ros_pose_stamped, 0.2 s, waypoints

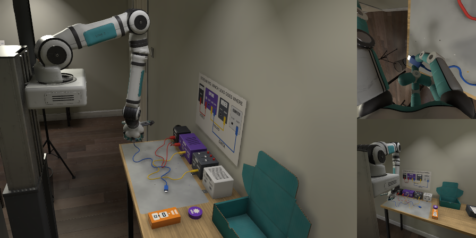R 396 216 64, 14 54 -83, -74 -50 -45, 90, tips 0 -124 124, 12 -7 146, -12 -17 93, -11 10 145, -112 -36 129. Base. Camera 178 -1149 745, 30 88 -37, 95 -30 5
pose: {position: {x: 0.3960, y: 0.2163, z: 0.0641}, orientation: {x: -0.865, y: 0.409, z: 0.055, w: 0.284}}
gripper: {position: 0.0902}
thumb: {thumb_x: 0.0000, thumb_y: -0.1239, thumb_z: 0.1236}
index: {index_x: 0.0118, index_y: -0.0071, index_z: 0.1455}
middle: {middle_x: -0.0120, middle_y: -0.0167, middle_z: 0.0934}
ring: {ring_x: -0.0113, ring_y: 0.0096, ring_z: 0.1453}
little: {little_x: -0.1122, little_y: -0.0363, little_z: 0.1292}
base: {forward: 0.0000, left: 0.0000, turn_left: 0.000}

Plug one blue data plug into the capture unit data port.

pose: {position: {x: 0.4145, y: 0.2025, z: 0.0732}, orientation: {x: -0.829, y: 0.479, z: 0.032, w: 0.287}}
gripper: {position: 0.0753}
thumb: {thumb_x: 0.0000, thumb_y: -0.1252, thumb_z: 0.1233}
index: {index_x: -0.0022, index_y: 0.0013, index_z: 0.1359}
ring: {ring_x: 0.0016, ring_y: -0.0004, ring_z: 0.1364}
little: {little_x: -0.1121, little_y: -0.0363, little_z: 0.1293}
